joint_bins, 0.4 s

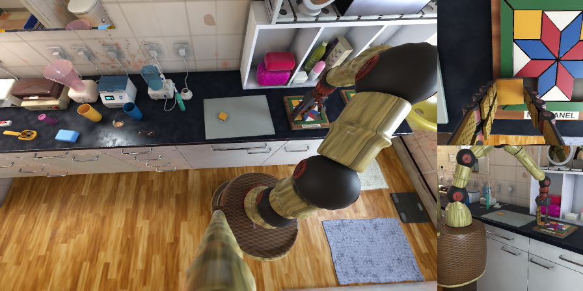R joints 25 17 32 87 1 45 -38, 561 -241 63, 0 1 -100, 21 -98 -1, 44. Torso joints 247. Camera 34 193 812, 36 3 -93, 9 -100 0

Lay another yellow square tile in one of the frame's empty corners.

134 134 126 122 128 130 130 80 128
